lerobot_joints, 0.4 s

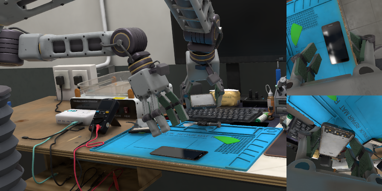R joints -57 122 37 94 119 -36 -21, 665 -349 858, 39 33 -86, -61 79 2, 70. L joints 75 -17 -86 60 -103 65 -7, 497 -359 831, 4 -42 -90, -99 -12 1, 80. Torso joints 259. Camera -244 -973 1112, 71 67 -21, 66 -74 -11
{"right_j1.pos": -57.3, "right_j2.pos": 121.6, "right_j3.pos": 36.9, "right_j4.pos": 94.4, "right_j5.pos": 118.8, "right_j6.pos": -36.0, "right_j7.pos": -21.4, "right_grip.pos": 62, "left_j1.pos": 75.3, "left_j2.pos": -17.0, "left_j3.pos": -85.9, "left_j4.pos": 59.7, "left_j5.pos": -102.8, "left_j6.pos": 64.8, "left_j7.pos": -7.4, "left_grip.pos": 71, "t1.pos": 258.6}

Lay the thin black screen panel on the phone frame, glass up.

{"right_j1.pos": -57.4, "right_j2.pos": 123.7, "right_j3.pos": 36.3, "right_j4.pos": 91.3, "right_j5.pos": 128.5, "right_j6.pos": -37.9, "right_j7.pos": -35.7, "right_grip.pos": 53, "left_j1.pos": 75.4, "left_j2.pos": -16.9, "left_j3.pos": -86.0, "left_j4.pos": 60.0, "left_j5.pos": -103.0, "left_j6.pos": 64.7, "left_j7.pos": -7.1, "left_grip.pos": 71, "t1.pos": 257.1}
